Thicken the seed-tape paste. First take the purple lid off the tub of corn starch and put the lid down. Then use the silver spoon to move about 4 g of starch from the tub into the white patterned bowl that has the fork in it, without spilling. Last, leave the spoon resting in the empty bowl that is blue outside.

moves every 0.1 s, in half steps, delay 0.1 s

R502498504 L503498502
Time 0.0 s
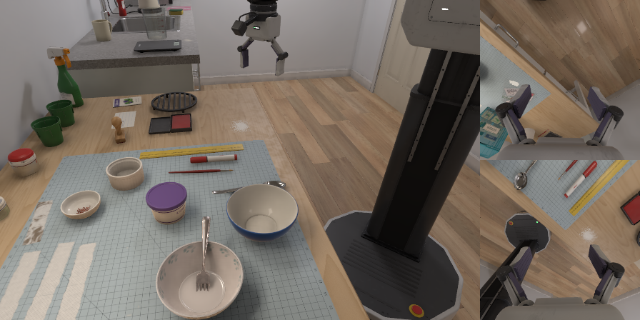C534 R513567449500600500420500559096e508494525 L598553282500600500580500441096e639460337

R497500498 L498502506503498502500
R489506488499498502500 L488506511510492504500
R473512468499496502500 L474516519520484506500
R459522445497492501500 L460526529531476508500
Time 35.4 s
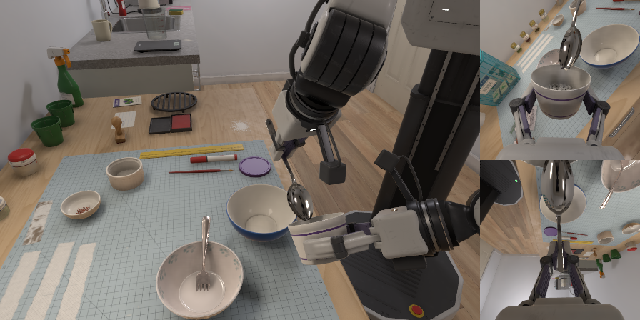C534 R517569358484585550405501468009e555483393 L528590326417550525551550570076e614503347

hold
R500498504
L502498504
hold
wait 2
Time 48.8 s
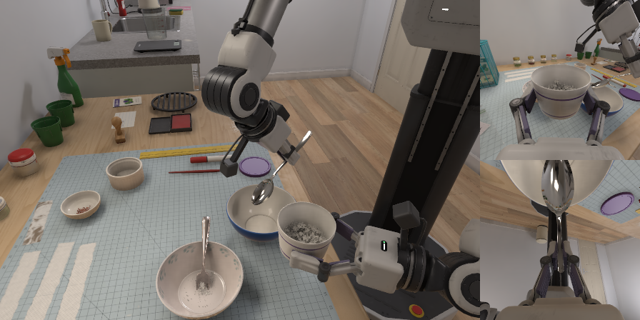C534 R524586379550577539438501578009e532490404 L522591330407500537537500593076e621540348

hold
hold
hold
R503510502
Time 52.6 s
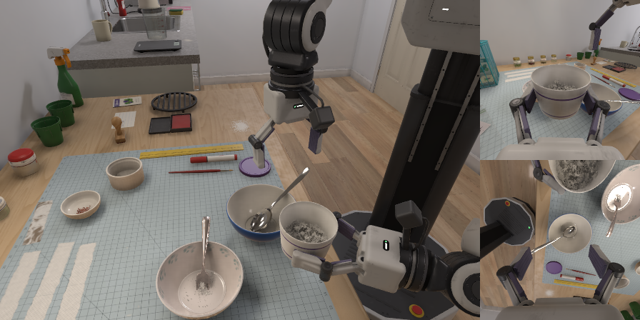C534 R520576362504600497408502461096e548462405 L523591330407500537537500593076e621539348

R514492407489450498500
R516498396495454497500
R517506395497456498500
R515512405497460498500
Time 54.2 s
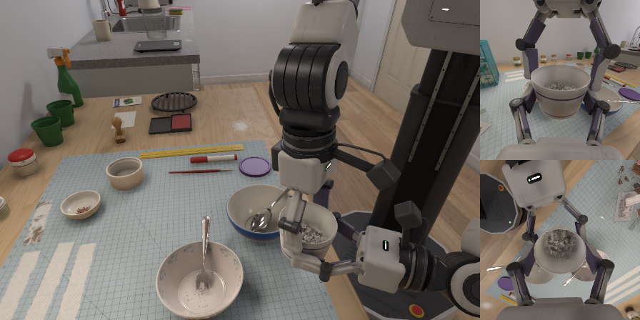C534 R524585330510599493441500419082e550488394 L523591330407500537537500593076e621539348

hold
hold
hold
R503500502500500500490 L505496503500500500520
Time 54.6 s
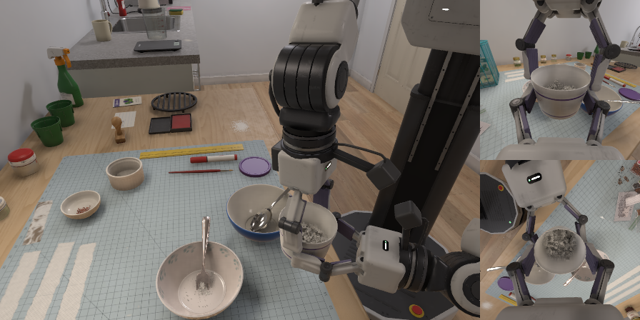C534 R524585330510599493441500420082e550488394 L523591330407500537537500593076e621539348

hold
hold
hold
R502496504
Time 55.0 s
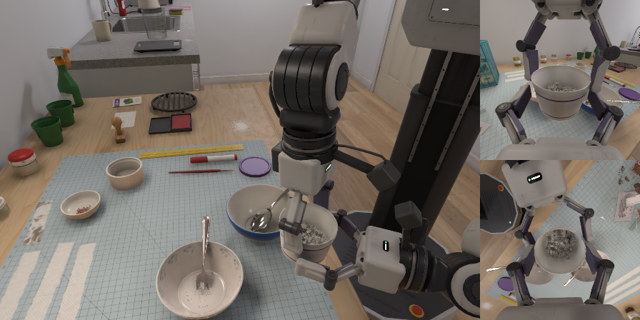C534 R524585330510599493441500420082e550488394 L523591330407500537537500593096e621539348

hold
R497496505 L510496504
R487498509 L516494501
R473498513 L528494494
R456498522 L540494490
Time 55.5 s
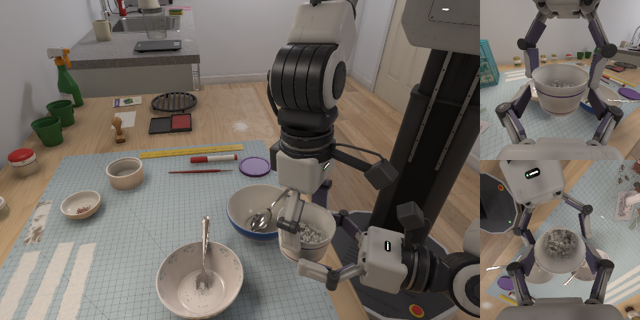C534 R523585330510599493441500420082e549488394 L524591330407500537537500593096e621538347

R441498529499504502500 L551498487
R433498535499508502500 L555496485
R428500547500520500500 L549496486
R424500556500536500500 L535496489
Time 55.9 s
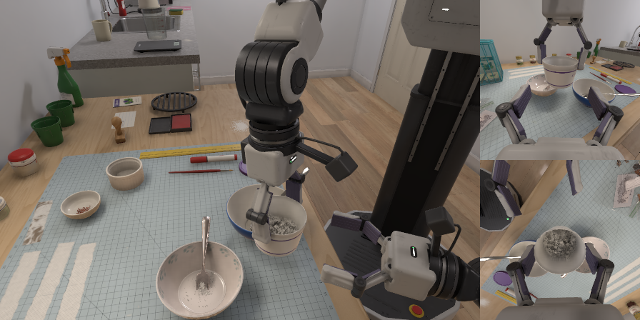C534 R512585335510599492439500421082e542489398 L532591327407500536536500593096e622531342

R421502568500552500500 L522498495
R420502575502564501500
R418502581502570501500 L505496503
R416502580502574501500 L503496502
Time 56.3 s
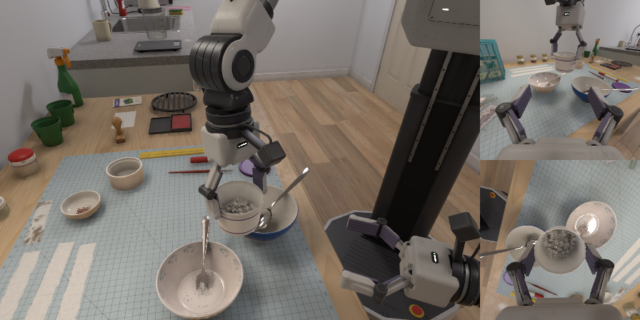C534 R496586347508599489417500444082e532486405 L537591325407500537537500593096e624529340

R418504581502572501500
R419502579502572501500
R419504579501572503500
R420506577501570503500
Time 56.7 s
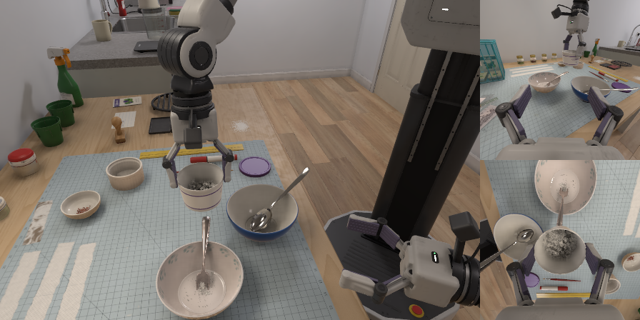C534 R479587362502599487400501491082e522484415 L537591325407500537537500593096e624529340

R427518570502560501500
R438534560502546501500
R454554547502528501500
R470568533
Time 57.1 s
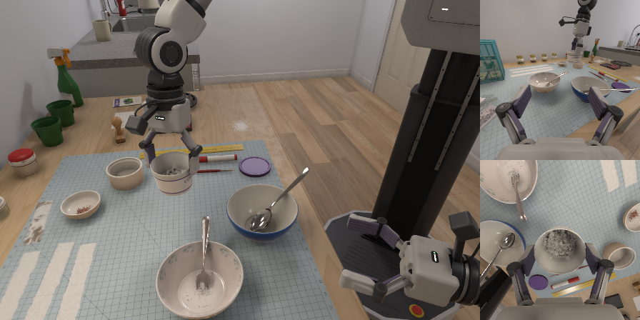C534 R464591376497599488405501531082e514488423 L537591325407500537537500593096e624529340

R483576520501504503500
R491576511
R498568506499500502500
R503556502
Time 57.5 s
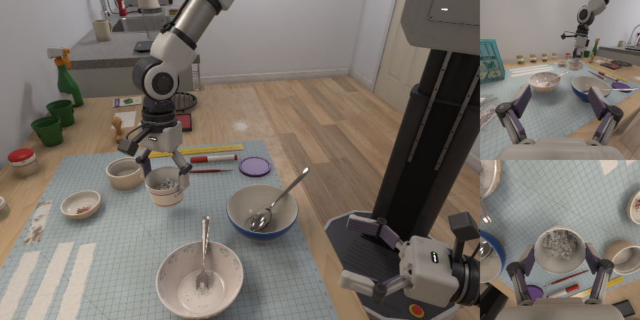C534 R459605381496599489407500537082e511502424 L537591325407500537537500593096e624529340

R504538500
R506526499
R504514500
R504508500
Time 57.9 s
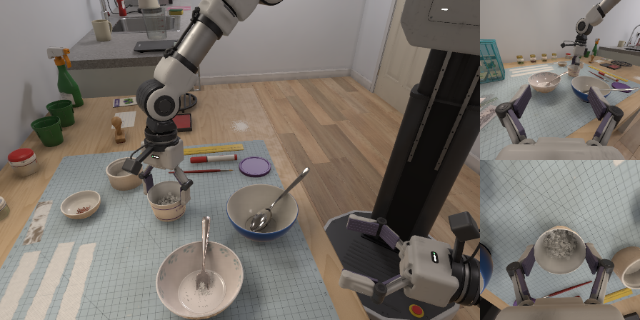C534 R458615381496599489407500537082e512512424 L537591325407500537537500593096e624529340

hold
R506500502
R506500502500500500514
hold
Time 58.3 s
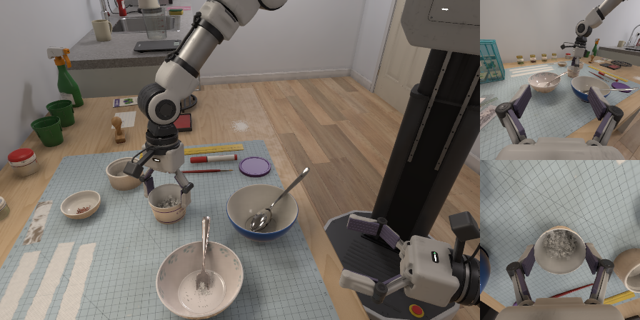C534 R458616381495599488407500537082e512513424 L537591325407500537537500593096e624529340

hold
hold
R503494502
hold
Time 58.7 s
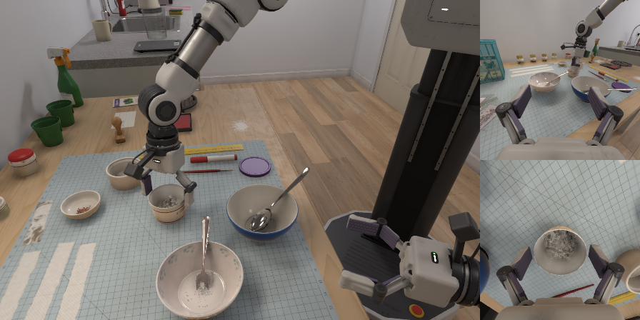C534 R459617381496599488407500537096e512513424 L537591325407500537537500593096e624529340

hold
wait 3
L503498502
R506496502 L503498499
hold
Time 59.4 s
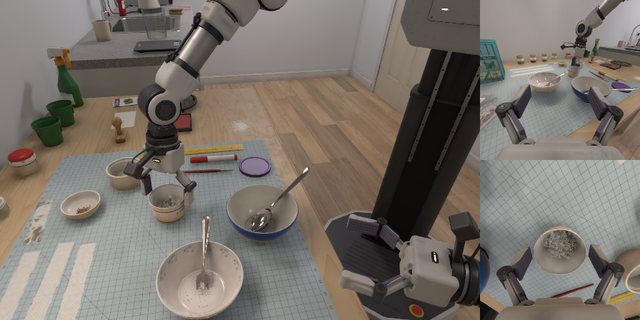C534 R458616381496599488407500537096e512513424 L537591325407500537537500593096e624529340

L504498500
R503496502
hold
hold
R505488503
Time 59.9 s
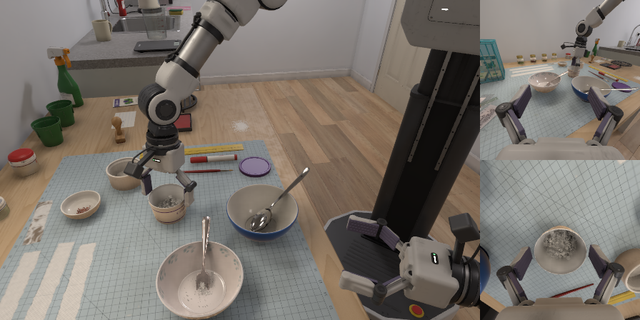C534 R459616381496599488407500537096e512513424 L537591325407500537537500593096e624529340

R505478503
R506458502
R508442503
R513422506
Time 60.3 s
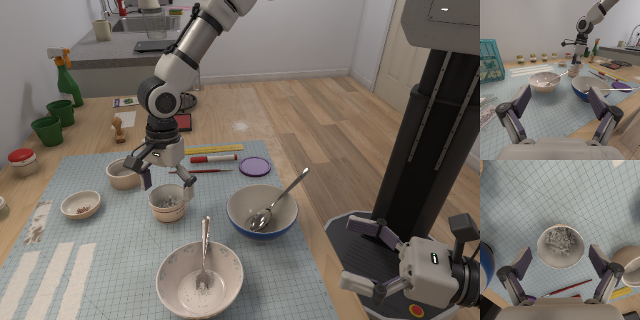C534 R459611381495599488407500537096e512509424 L537591325407500537537500593096e624529340

R518410509
R521402508
R521408508
R517426506
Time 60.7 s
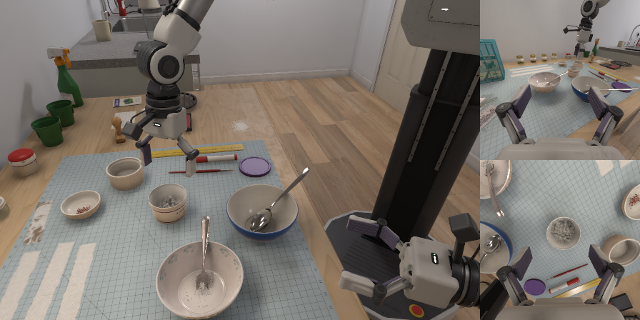C534 R462595382495599488407500537096e511491426 L537591325407500537537500593096e624530340

R514450504
R508474503
hold
hold
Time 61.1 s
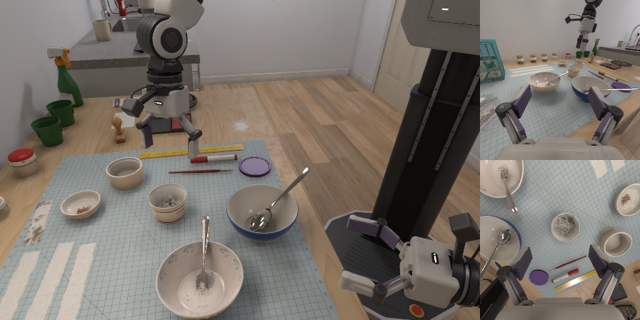C534 R463586383495599488407500537096e512480429 L537591325407500537537500593096e624530340

hold
hold
hold
hold
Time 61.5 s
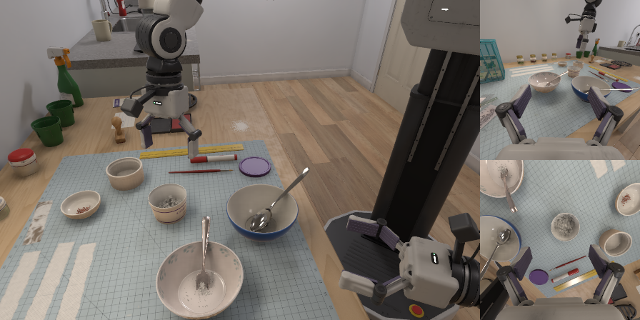C534 R463586383496599488407500537096e512481429 L537591325407500537537500593096e624529340

hold
hold
hold
hold
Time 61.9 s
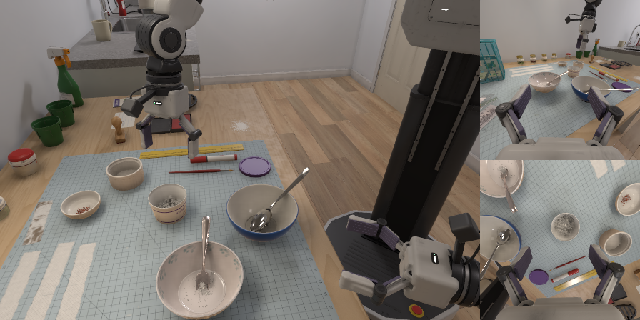C534 R463586383496599488407500537096e512481429 L537591325407500537537500593096e624529340

done
